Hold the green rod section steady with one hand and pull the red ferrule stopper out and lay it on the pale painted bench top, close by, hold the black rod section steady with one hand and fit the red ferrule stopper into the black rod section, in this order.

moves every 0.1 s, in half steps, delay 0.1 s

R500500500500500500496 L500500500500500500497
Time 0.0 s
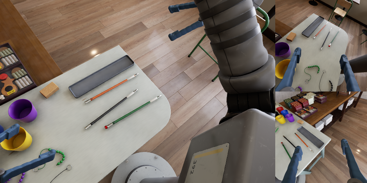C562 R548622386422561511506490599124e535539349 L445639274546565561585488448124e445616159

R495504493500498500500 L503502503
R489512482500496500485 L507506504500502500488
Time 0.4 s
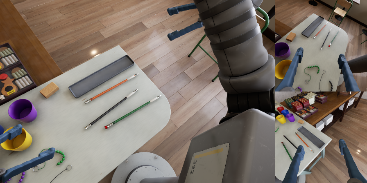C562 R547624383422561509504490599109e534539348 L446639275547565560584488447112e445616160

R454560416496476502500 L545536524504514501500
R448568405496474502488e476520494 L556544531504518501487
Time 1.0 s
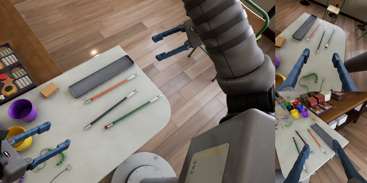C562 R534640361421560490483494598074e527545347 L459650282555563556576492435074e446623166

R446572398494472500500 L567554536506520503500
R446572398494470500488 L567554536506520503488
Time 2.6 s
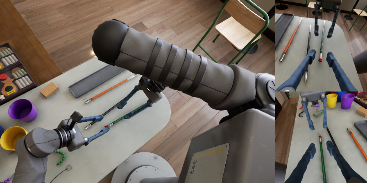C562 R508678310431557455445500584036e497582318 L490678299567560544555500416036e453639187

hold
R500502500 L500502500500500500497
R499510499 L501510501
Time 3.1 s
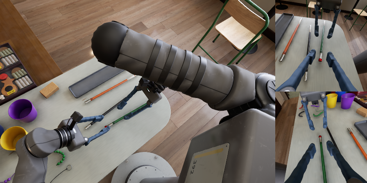C562 R507679310431557455445500584036e496584318 L490679299567560544555500416030e453640187

R492554488500500500490e486572458 L519554506500500500497
R494558489e491572462 L519558506
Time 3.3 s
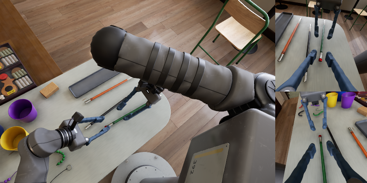C562 R507682310432557455445500583036e495589314 L491682300567560544554500416027e455642188

R495550493 L513550504
R497536497 L506536503
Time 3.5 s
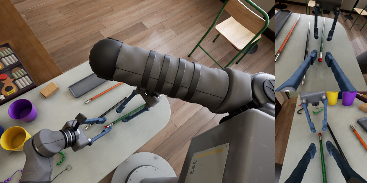C562 R506687309432557455445500583026e495595312 L493687300567560543554500416026e456644189

R500524500 L503524500
hold
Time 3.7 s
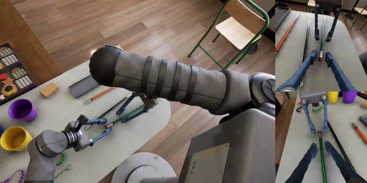C562 R506690308431557455445500583026e495597311 L493689300567560544554500416026e457645189

hold
R500504500
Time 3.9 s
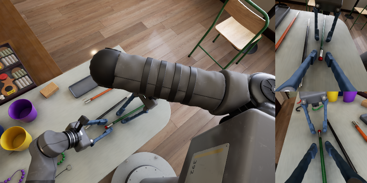C562 R506690308431557455445500583026e495597312 L493690300567560544554500416026e457645189

R500504500501500499490 L500502500500500500490
R500504500501500499490 L500502500500500500490
R500504500500500500490 L500502500500500500490
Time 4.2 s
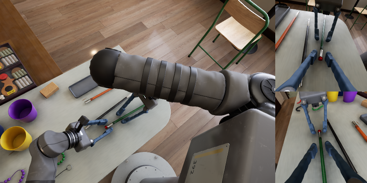C562 R506690308431557455445500583026e495597311 L493690300567560544554500416026e457645189

hold
R500502500500500500484 L499502501500500500478
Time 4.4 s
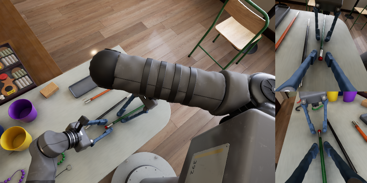C562 R506690308431557455445500584016e495597311 L493690300567560544554500416017e457645189

hold
hold
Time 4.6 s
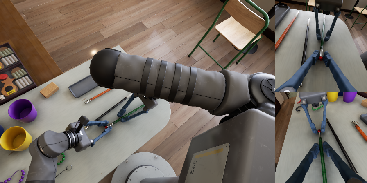C562 R506691308431557455445500584009e495597311 L493691300567560544554500416012e457645189

hold
hold
R500502500
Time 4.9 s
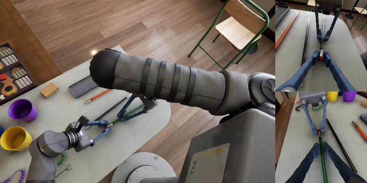C562 R506691308431557455445500584008e495597311 L493691300567560544554500416012e457645189

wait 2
L494500497
L490498494
L482498490
L476498484
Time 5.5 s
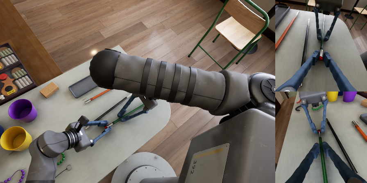C562 R506691308431557455445500584008e495597311 L493691300567560544554500416012e457645188

L469498481
L462496477
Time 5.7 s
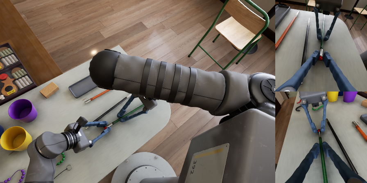C562 R506691308431557455445500584008e495597311 L491691299567560544554500416012e457644187

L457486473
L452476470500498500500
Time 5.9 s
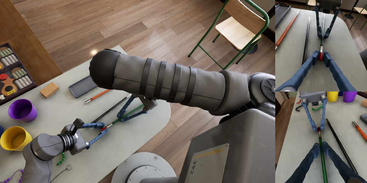C562 R506691308431557455445500584008e495597311 L488690296567560544555500416012e456643186

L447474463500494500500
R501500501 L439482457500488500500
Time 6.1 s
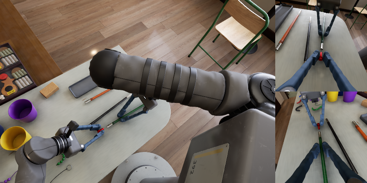C562 R506691308431557455445500584008e495597311 L484688294567560544555500417012e454641183

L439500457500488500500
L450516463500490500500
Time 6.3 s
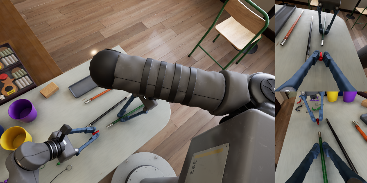C562 R506691308431557455445500584008e495597311 L479687290565560547559500419012e454640178

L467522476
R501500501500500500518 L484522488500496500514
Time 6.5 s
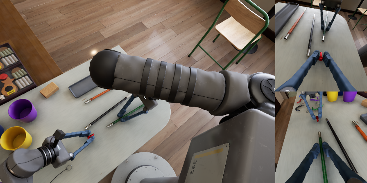C562 R506691308431557455445500584008e495597311 L475689288564560548560500420012e454640176

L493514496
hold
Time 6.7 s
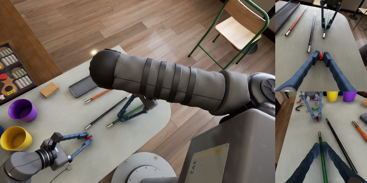C562 R506691308431557455445500584008e495597311 L475690287564560549561500421012e454641175

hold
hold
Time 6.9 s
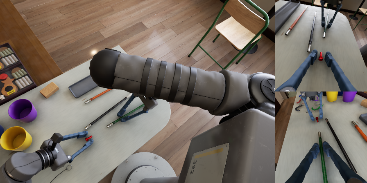C562 R506690309431557455445500584026e495597311 L474690287563560549561500421026e454641175

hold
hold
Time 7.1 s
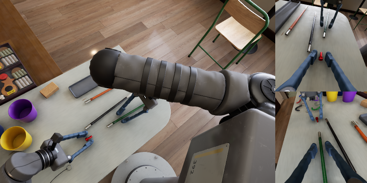C562 R506690309431557455445500584026e495597311 L474690287563560549561500421026e454641175

hold
hold
R501490496 L499492499499500501500
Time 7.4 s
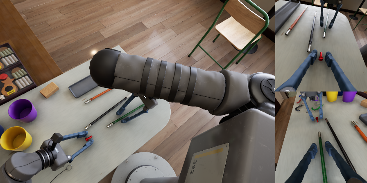C562 R506690309431557455445500584026e495597311 L474690287563560549561500421026e454641175

R498476496500500500510 L496482496496500504510
R491454498500498500500 L493472493493500507500
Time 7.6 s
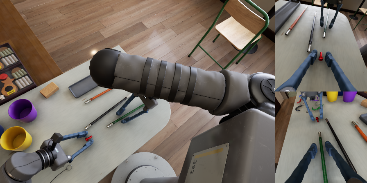C562 R506689308431557455445500584026e495596311 L474689287563561549561500421026e454640175

R479440500500496500500 L493466493492500509500
R451450501499490501500e492432466 L493466493492500509500
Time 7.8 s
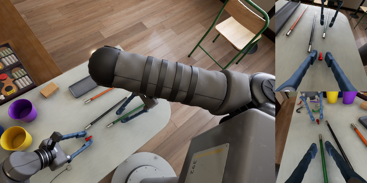C562 R505685308432558455445500583030e494592309 L474687286561563547561500421031e452638174

R421470502499484501500e492446452 L491468495495502509500
R401490503497480503500e492466442
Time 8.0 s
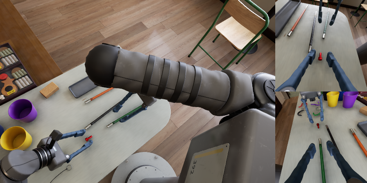C562 R500681309433557452442500581036e493586306 L473684286560566546561500421036e451636174

R400500504499480501500e494478449 L497490497497500503500
R417502503499484501500e497484468
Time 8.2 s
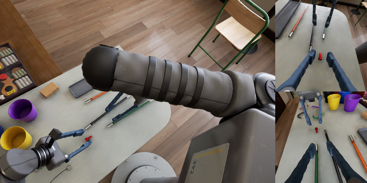C562 R492681309436556448437500577036e493585301 L473683286559567545561500420036e450635174

R441502503e499486486
R466502502500496500500e501490496
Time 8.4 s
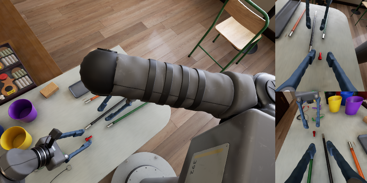C562 R486681309438556445434500575036e493583300 L473683286559567545561500421036e450635174

Re501494499
hold
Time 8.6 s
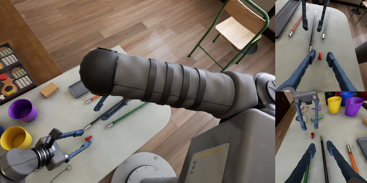C562 R484682309438556445433500575036e493583299 L473683286559567545561500421036e450635174

hold
hold
R497512497500500500496 L504510504500500500496
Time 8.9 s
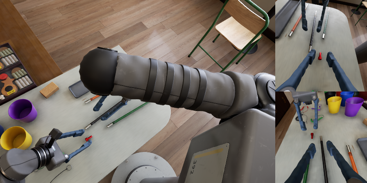C562 R484682309438556445433500575036e493582299 L473683286559567545561500421036e450635174

R493526496500500500490 L509522508500500500490
R490542494 L510536509500498500500
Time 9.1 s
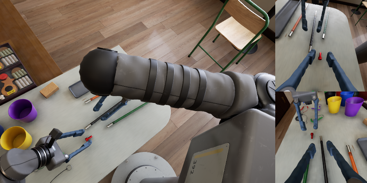C562 R483683309438556445433500575036e493584299 L473684286559567545561500421036e451635175

R490550494e499540501 L509544508
R494544495 L506538505
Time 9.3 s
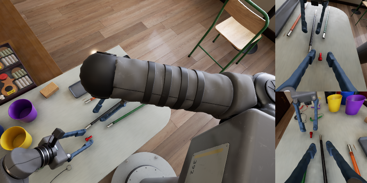C562 R482687308438556445433500574026e492587299 L474687287559567545561500421026e452637175

R497532497 L503528503
L501516501
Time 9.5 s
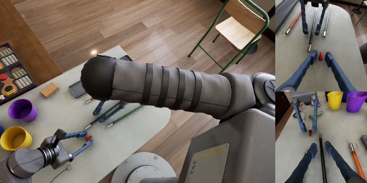C562 R482690308438556445433500575026e492590300 L474690287559567546562500421026e452638176

hold
L500504500
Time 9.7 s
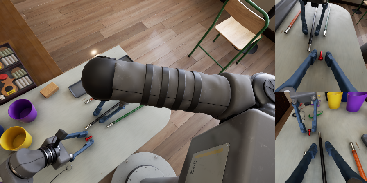C562 R482690308438556445433500575026e492590300 L475691287559567546562500421026e453638176

R500506500500500500490 L500504500500500500490
R500506500500500500490 L500504500500500500490
R500506500500500500490 L500504500500500500490
L500504500500500500490
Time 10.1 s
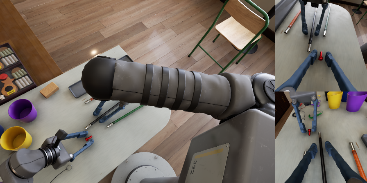C562 R482690308438556445433500575026e492590300 L475691287559567546562500421017e453638176

L499502501500500500483
R501504499501500499492 L499502501
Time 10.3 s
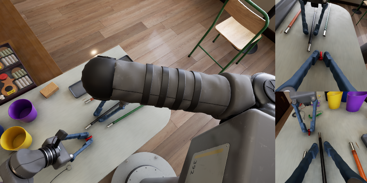C562 R482690308438556445434500575017e492590300 L475691287559567546561500421013e453639176

R501504499501500499492
R501504499500500500492
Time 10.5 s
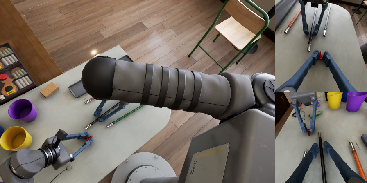C562 R482690308438556445434500575016e492590300 L475691287559567546561500421012e453639176

hold
R500504500500500500495
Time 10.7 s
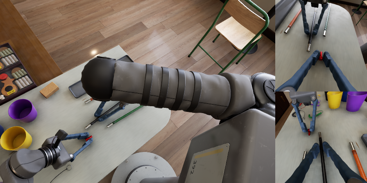C562 R482690308438556445434500575009e492590300 L475691287559567546561500421012e453639176

R500504500500500500495
hold
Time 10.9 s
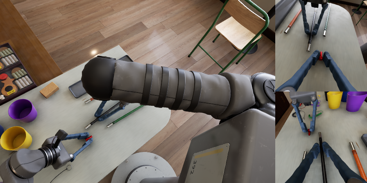C562 R482690308438556445434500575008e492590300 L475691287559567546561500421012e453639176

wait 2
R503496503 L499486501
R507486507 L496470504500498500500
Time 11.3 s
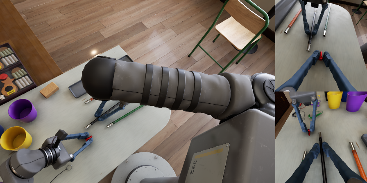C562 R482691308438556445434500575008e492590300 L475691287559567546561500421012e453638176

R515468513 L486454522505496494500
R519452517 L475450540512492487500
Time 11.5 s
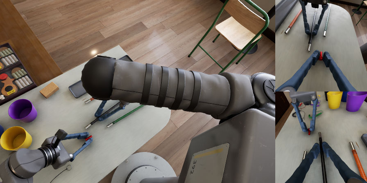C562 R483690308438556445434500575008e493589301 L474688287558567546562500422012e452637176

R518452516 L469462550514490481500
R515462513 L470474548514490481500
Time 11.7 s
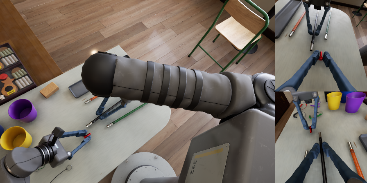C562 R484686310438556445434500575008e493585302 L472684291560563549563500423012e452638178

R510476506 L479488532
hold
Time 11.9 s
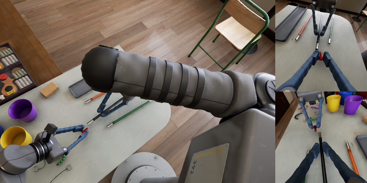C562 R485683311438556445434500575008e493583303 L470682295562558553565499424012e453639180

hold
L499500501
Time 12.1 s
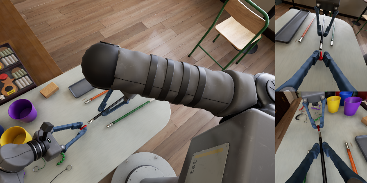C562 R486682311438556445434500575008e493582303 L469682296562556555566500425012e453639181

hold
hold
L504500504
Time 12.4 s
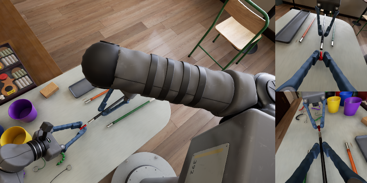C562 R486682311438556445434500575008e493582304 L469682296562556555566500425012e453639181

L508500509500502500500
L512500511e506508511
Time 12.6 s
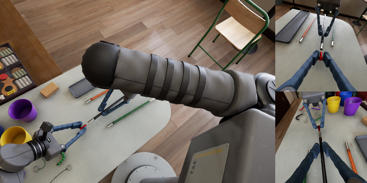C562 R486682311438556445434500575008e493582304 L469682297562556555566500425012e453639181

L511500512
L510500509
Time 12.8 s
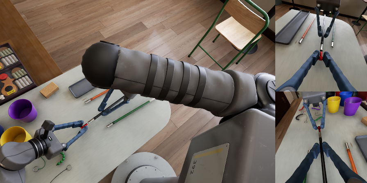C562 R486682311438556445434500575008e493582303 L470682297563556554566500425012e453640182

L510500509
L510500509
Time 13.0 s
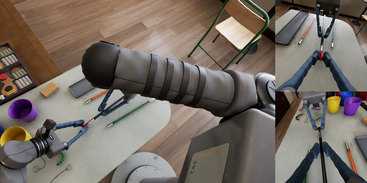C562 R486682311438556445434500575008e493582303 L471682298563556554566500425012e454640183

L510500509
hold
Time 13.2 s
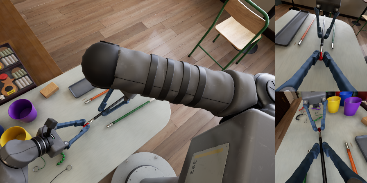C562 R486682311438556445434500575008e493582303 L472682299563556554566500425012e454641183

R499500499
hold
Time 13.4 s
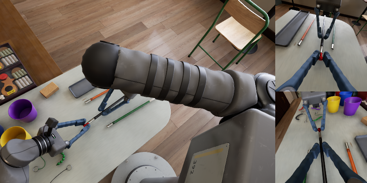C562 R486682311438556445434500575008e493582304 L472682299562556554566500425012e454641183

hold
L506500505
R496500496 L510500509
R494500495 L515500513
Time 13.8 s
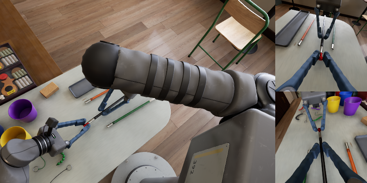C562 R486682312438556445434500575008e493582303 L472682299562556554566500425012e454641184

R491500492 L518498513
R488500489 L522498517
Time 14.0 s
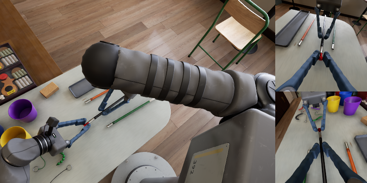C562 R486682312438556446434500575008e493582303 L472682300562557554566500425012e454641184

R485500487 L527498518
R485500487 L527500518
